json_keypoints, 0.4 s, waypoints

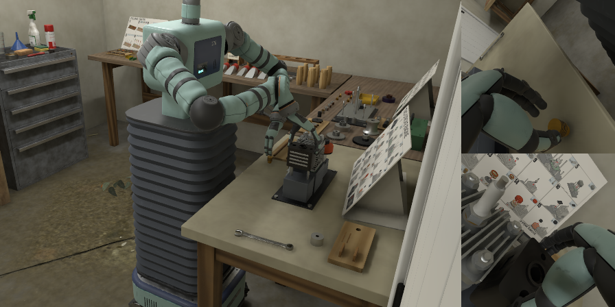R 485 -87 182, 0 -2 -100, 100 1 0, 74, tips 13 -4 104, 18 83 105, 3 83 105. L 297 114 51, 0 0 -100, -18 98 0, 29, tips 13 -19 104, 18 -60 105, 3 -60 105. Base. Camera 826 -1275 694, -41 82 -41, 89 46 3
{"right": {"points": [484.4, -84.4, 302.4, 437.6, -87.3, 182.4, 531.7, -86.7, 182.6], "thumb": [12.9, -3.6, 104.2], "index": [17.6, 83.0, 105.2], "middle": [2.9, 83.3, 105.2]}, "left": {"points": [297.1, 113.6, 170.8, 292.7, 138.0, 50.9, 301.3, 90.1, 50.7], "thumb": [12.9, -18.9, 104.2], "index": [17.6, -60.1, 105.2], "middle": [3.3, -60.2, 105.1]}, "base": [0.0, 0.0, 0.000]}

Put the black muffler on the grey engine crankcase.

{"right": {"points": [483.9, -84.2, 272.3, 444.8, -86.8, 152.2, 524.1, -86.3, 152.5], "thumb": [13.9, 30.4, 102.5], "index": [17.6, 60.6, 106.2], "middle": [3.2, 70.7, 104.8]}, "left": {"points": [296.9, 113.7, 170.9, 292.6, 138.1, 51.0, 301.1, 90.3, 50.8], "thumb": [13.0, -18.7, 104.2], "index": [17.4, -60.5, 105.1], "middle": [3.3, -59.7, 105.3]}}
